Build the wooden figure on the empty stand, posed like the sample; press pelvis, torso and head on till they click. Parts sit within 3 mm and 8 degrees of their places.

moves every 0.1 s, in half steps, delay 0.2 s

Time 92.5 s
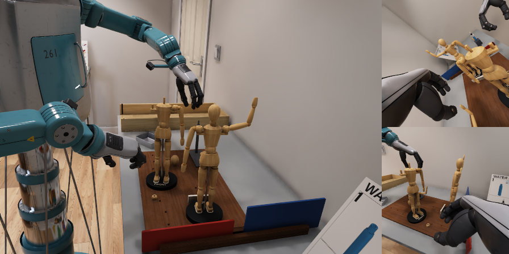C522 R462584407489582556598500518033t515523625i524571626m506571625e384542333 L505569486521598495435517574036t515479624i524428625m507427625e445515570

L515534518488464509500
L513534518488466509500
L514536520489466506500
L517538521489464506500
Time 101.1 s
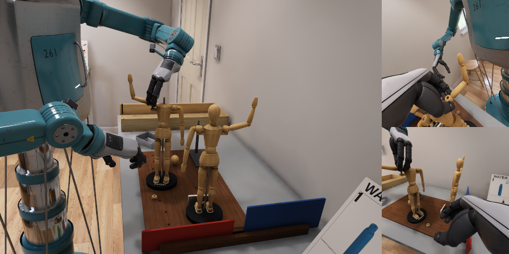C522 R462584407489582556598500518033t515523625i524571626m506571625e383542333 L474560463475597495511508599013t515469624i524441625m507441625e461513554

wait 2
L500504500
L500508500
L500508500501502502500
L500508500
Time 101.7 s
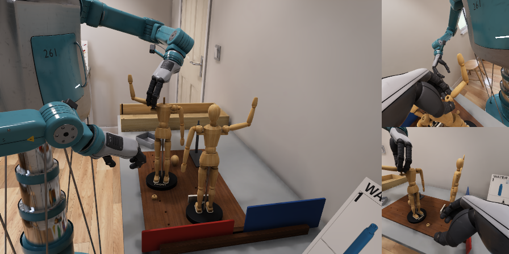C522 R462584407489582556598500518033t515523625i524571626m506571625e383542333 L474561464475597495511508599013t515469624i524441625m507441625e461513554

L500508500500502500500t500490497m499506497
L500506500498502501500
hold
L500502500
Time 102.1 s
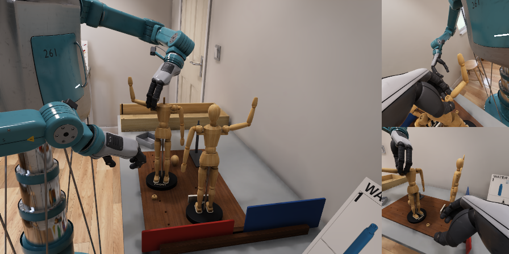C522 R462584407489582556598500518033t515523625i524571626m506571625e383542333 L474563464474596495512508599013t515469624i524441625m506442625e461514553

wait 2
Ri500501500 Lt500488497m500506498
Rt500496500i499506501m500497498
Rt500486501i497517502m499483486
Rt500474500i494526500m499476470 Li499505498
Rt500471498i493526497m500479457
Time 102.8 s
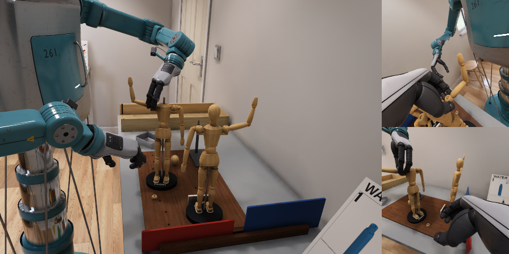C522 R462584407489582556598500518036t515520625i524575627m506568624e383542333 L474563464474596495513509599012t515469624i524440625m506442625e461514553

Rt501479497i494517496m501490469
hold
Rm500499494
Rm500501496
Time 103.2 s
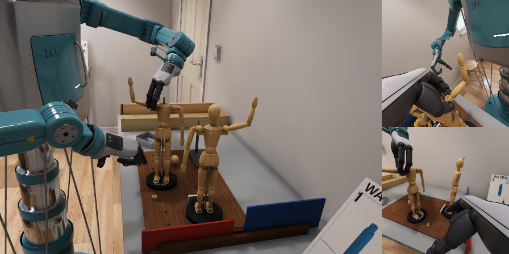C522 R462584407490582556598500518069t515490624i516604624m506543580e383542333 L474563464474596495513509599012t515469624i524441625m506442625e461514553

Rm500501497
Lt500487496m500507497
Lt500486496
Li499506498m500508496
hold
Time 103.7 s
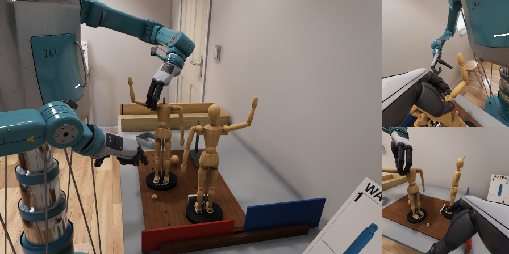C522 R462584407489582556598500518071t515488623i515605624m506544575e383542333 L474563464474596495513509599012t515469624i524441625m507442625e461514553

hold
hold
hold
hold
hold
hold
hold
hold
hold
hold
hold
hold
hold
Lt501485496
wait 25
Lt502485495i499505499m499508497
hold
Lt501492498i499503499m499504498
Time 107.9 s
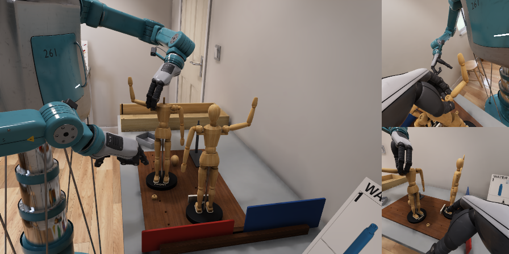C522 R462584407489582556598500518071t515488623i515605624m506544575e383542333 L474563464474596495513509599012t515468624i524440625m507442625e461514553

Lt499500500i500501499m500501499
Lt499501500i500500499m501499499
Lt499502500i500499500m501499500
Lt500502500i500498500m500498500
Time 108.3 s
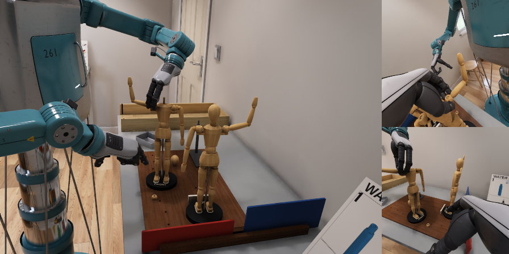C522 R462585407489582556598500518071t515488623i515605624m506544575e383542333 L474563463474596495513509599016t514470624i524439625m507440625e461514553

Lt500502500i500497500m500497500
Lt500506500i500493500m500490500
Lt501504500m500492500
hold
hold
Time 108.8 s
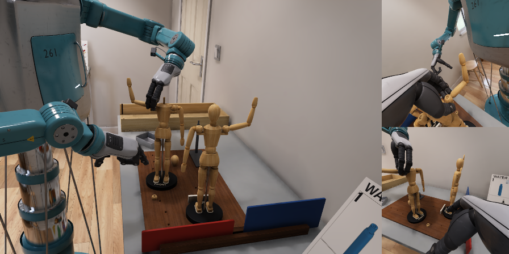C522 R462584407489582556598500518071t515488623i515605624m506544575e383542333 L474563464474596495513509599025t514474624i524434625m507433625e461514553

R501502502t500510501i500495501 L502492499i500499500
R501506504t500515501i500490501 L507478502
R504514509t500514499i500488501 L510456509501500497500
R505520513497500499500t500511493i500491498 L511434524501498497500
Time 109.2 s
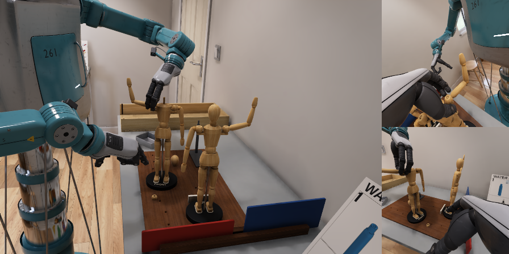C522 R462585408489582556598500518059t516497624i515598626m506544575e384542334 L474561464474596495513509599029t515476624i524431625m507431625e461513553

R506524517t500512485i500491490 L506442543502492493500t500505500i500495500m499495500
R508528521496500500500t500511485i500488483 L496486563504486483500t500509500i500491500m499491500
R509534524496498500500t501510490i501490485 L491528572507482478500
R513538527496498500500t500505496i501490492 L493552565508480476500
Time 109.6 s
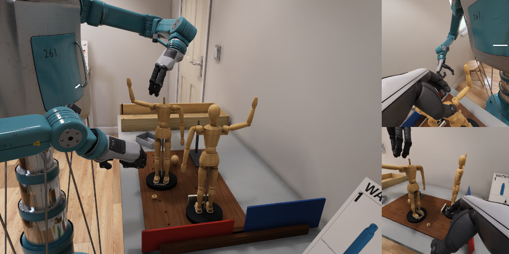C522 R463589411490583555598500519037t516512614i515584620m506544575e385547338 L476551470479598495509507599035t515478624i524428625m507428625e456508561

R517540528493498498500t500504498i500497498 L498560550510478475500
R520540529493500498500t500504499i500496499 L501566536510478475500
R522540530493500498500t500501499i500498499m500500499 L504568526509478473500e470504522
R524540529493498498500t500502499i500496499m500500498 L504568522508478471500
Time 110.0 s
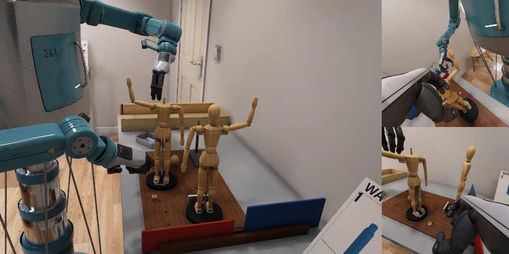C522 R466599417489585551598500520023t516520607i516574608m506544575e389553345 L476564484500600500492500600047t515484624i524422625m506422625e445508572

R526540529493498498500t500501500i500498500m500499500 L506568515506480472500
R528538528493500498500t500499500 L506570511507480474500
R530536527493500498500t501500500m500500501 L509572507509478473500
R529536525495498498500t501501500 L512574504508478471500
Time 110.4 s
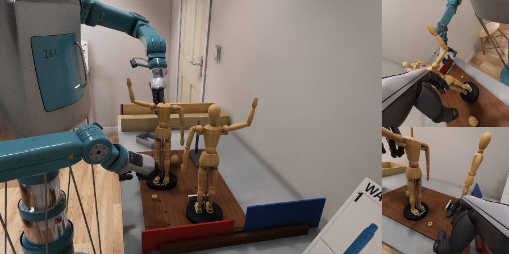C522 R472607423490588547598500521020t516522606i517571607m506543574e394558353 L478579488519598508476497597047t515484624i524422625m506422625e441512573

R528532524495498498500 L514578503508478471500
R526530522 L516584503509480473500
R522528519497500499500 L519584499508482476500
R515526518 L521580499506486481500
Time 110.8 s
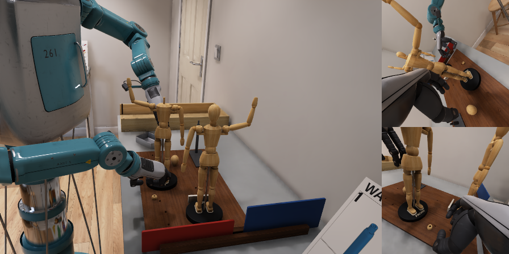C522 R478615428490589543598500522019t517523606i517571607m506543574e400561361 L481596489536592518460498592047t515484624i524422625m506422625e439526569

R509522514 L520570501504490488500
R504518509 L516554503e501528480
R502512506 L513534501e506512487
hold
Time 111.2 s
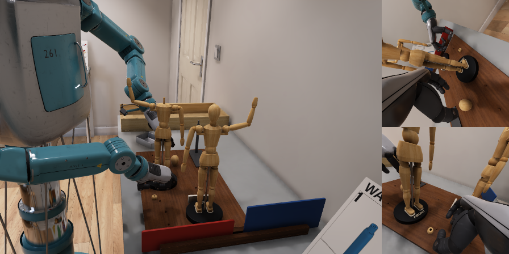C522 R480619431490590543597500522019t517523606i517571607m506543574e403562365 L485609489542588523453499589047t515484624i524422625m506422625e438536564

L502504499
hold
hold
R495522510 L511520507
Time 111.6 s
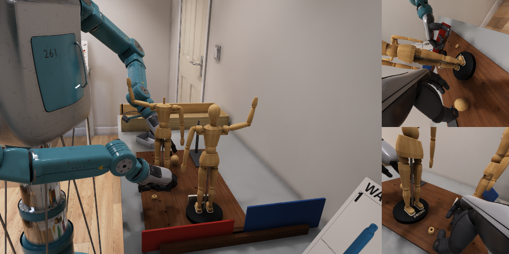C522 R481620432490590543598500522019t517523606i517571607m506543574e403562366 L486612489543587523453499589047t515484624i524422625m506422625e438537563

R493544522 L521542511
R495550526 L524548512
R495544521 L521542511t500496500i499503500m500502500
R495534515 L516532509t500494500i499505500m500504500
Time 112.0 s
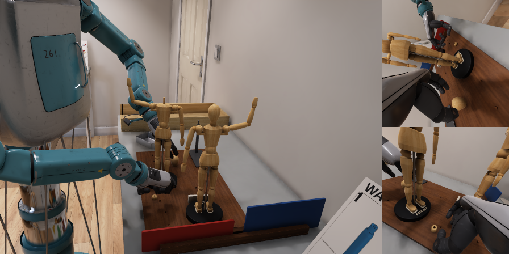C522 R480628435490590543597500522019t517523606i517571607m506543574e403564370 L489619491543587523453499588047t515484624i524422625m506422625e438539561

R497524510 L510522505t500494500m500504500
R500512504 L503512503t500495500i500504500m500504500
L501504502t500496500i500504500m500504500
Lt500496500i500504500m500504500
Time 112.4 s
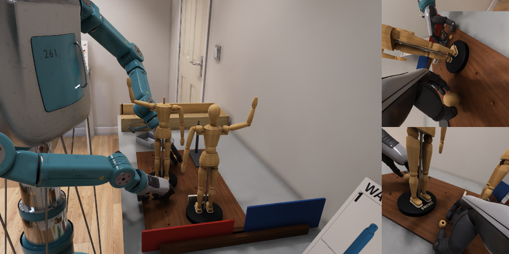C522 R479633438490590543598500522019t517523606i517571607m506543574e404565373 L492625492543587523453499588036t515478624i523427625m506426625e438541559

Rt500502500i500497500 Lt500496500i500504500m500504500
Rt500505500i500495500 Lt500496500i500504500m500504500
Lt500496500i500504501m500504501
Ri500495500 Lt500501500i500499500m500504500
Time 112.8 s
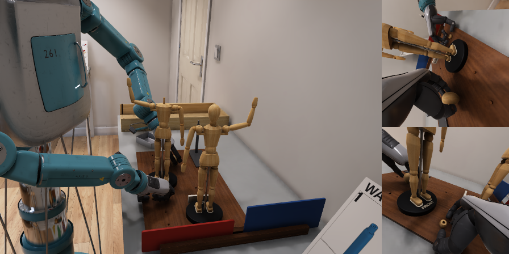C522 R479633438490590543598500522017t517524606i517569607m506543574e404565373 L492625492543587523453499588028t515474625i523431625m506431625e438541559

Rt500502500i500495500 Lt500498500i500501500m501500500
Rt500502500i500495500 Lt500493498i500503499m500501499
Rt501502500i501495500 Lt500491498
Rt501503500i501495500 Lt500493498m500502499
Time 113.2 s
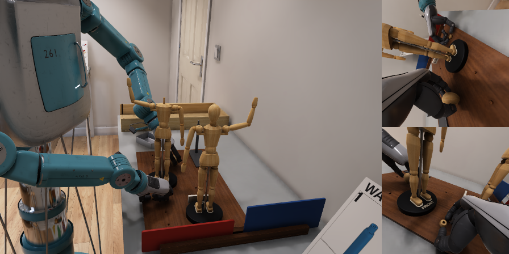C522 R479633438490590543598500522009t517529606i518562608m506543574e404565373 L492624492543587523453499589026t515474625i524432626m506432625e438541559

Rt500503500i500495500 Li499504499m500504499
Rt500504500i500495500 Lt501494499
Rt500500499i500499499
Rt500502498i501497497m500500497
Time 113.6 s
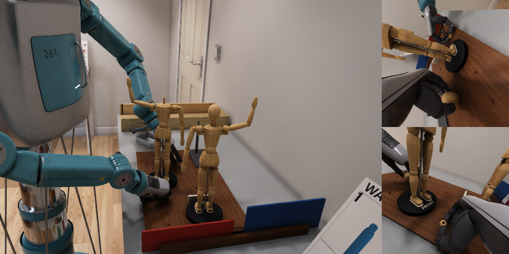C522 R479633438490590543598500522005t518531607i518558609m506543574e404565373 L492625492543587523453499588025t515472624i524432625m506432625e438541559

Rt500504498i501496497
Rm500500497
Rt500504498i501494497m500500497
Rt500502499i501495498m500500497
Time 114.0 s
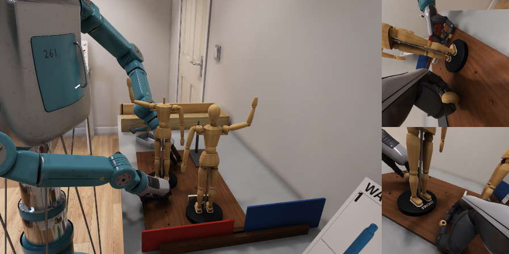C522 R479633438490590543598500522004t518532606i518559608m506544571e404565373 L492625492543587523453499588025t515473624i524433625m506433625e438541559

Rt500500499i501497498m500500497
R501500502t500501499i501496498m500500497 L500498500
R501490502i500496498 L500488500
R500476500 L500476500
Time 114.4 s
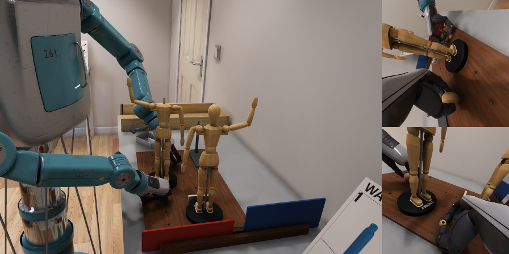C522 R479633438490590543598500522004t518532606i519559608m506544567e404565373 L492624492543587523453499589025t515473624i524433625m506433625e438541559

R501458502500498500500t499501499i500497499m500500501 L501460502500502500500
R501444504500494500500 L501444502500506500500
R504426511500490500500 L501424504500512500500
R506410517500484500500 L500410506500516500500e512432538
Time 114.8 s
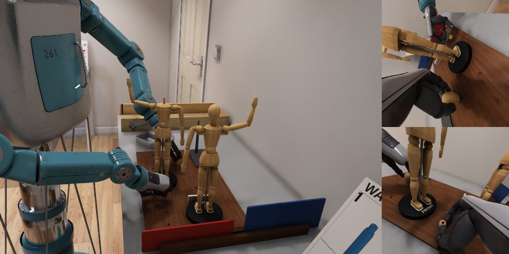C522 R479626438490590543597500523004t518532606i518559608m506544567e403564371 L492618492543587522454500589025t515473624i524433625m506433625e439537562

R506404517500480500500 L501404508500520500500t501492498i500504499
R506404515500478500500t500502499i501496498 L502404510500522500500t501491498i500505499m500504498
R504406511502476499500m500501499 L501404508500522500500t501490498
R505406509502476499500t500503498i501495497m500501498 L501404508501522502500i499505499
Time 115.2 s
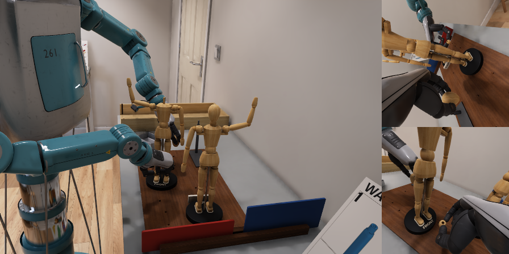C522 R480607441485590541594499535004t518532606i518559608m506544567e409560366 L492599493546587517466500594025t516472624i524433625m506433625e440522570

R505408509500474500500m500500497 L501406508501524502500
R507408508500474500500t500504498i501494497m500500497 L501406508498524501500t501491498
R506408511500474500500t500503498i501495497 L500404511498522501500
R505408513502474499500i501494497 L500404511500520500500
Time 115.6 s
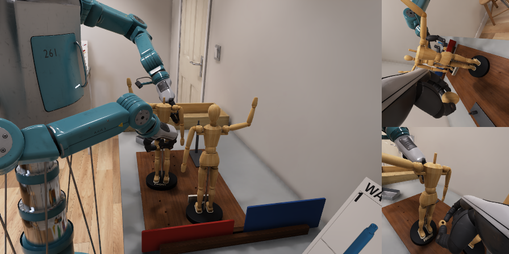C522 R481585443478590537585499553004t518532607i518559608m506544564e419553363 L492575495548587508485500599024t516472624i524433625m506433625e438508576

R505408519502474499500t500502498i501496498 L499412509500518500500
R505410526501476502500t500501498 L498424507500514500500
R504410539501478502500t500500499m500500502 L499444509501508502500
R505412552500478500500i500497498m500500503 L500462506501504502500
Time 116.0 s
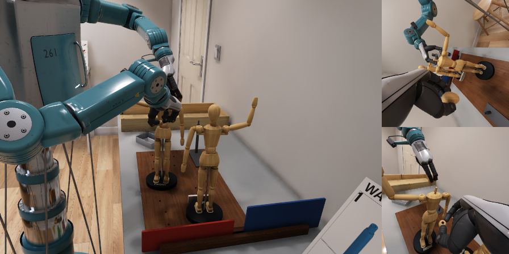C522 R482565447472590533573498568004t518532607i519559608m506544564e431545365 L492556497549587501498500600024t516472624i524433625m506433625e433499580

R505432564500482500500 L499480503
R503460570500486500500i500497499m500500502 L501492502500502500500
R500496551500490500500
R502522527
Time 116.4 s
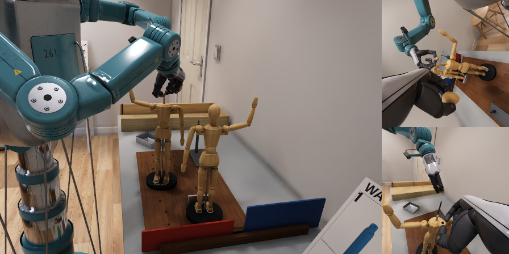C522 R483551458468590529564498577005t518532607i518558608m506544566e442537376 L491551498548588500500499600024t516472624i524433625m506433625e432498581

R501526508502498499500
R501516502
R500506500
hold
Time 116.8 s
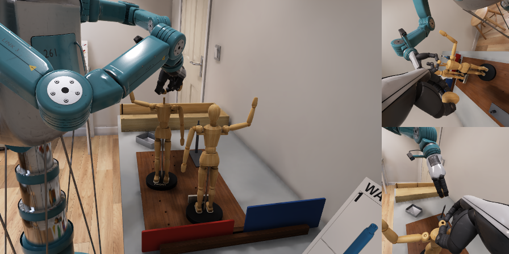C522 R483554463467590528561498579005t518532607i518558608m506544567e442538379 L492551498548588500501499600024t516472624i524433625m506433625e432498581

hold
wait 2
R502502499
R502504499
R502506499
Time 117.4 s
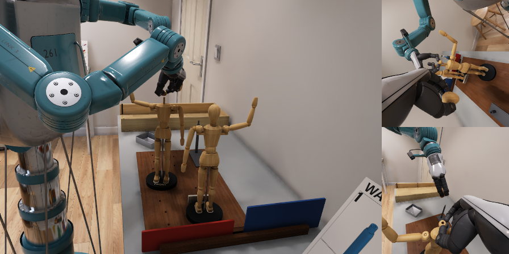C522 R483555463467590528561497579005t518532607i518558608m506544567e442538378 L492551498548588500501499600024t516472624i524433625m506433625e432498581

R502508499
R500510500498500501500
R500508500
R500508500
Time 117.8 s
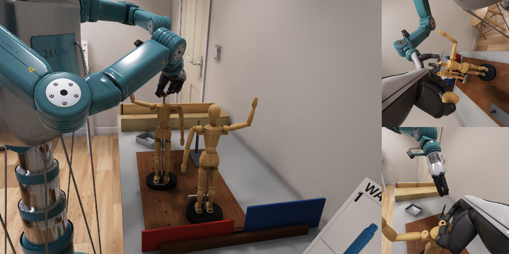C522 R483556463467590528561498579005t518532607i518558608m506544567e441539379 L492551498548588500501499600024t516472624i524433625m506433625e432498581

R500506500
hold
hold
hold
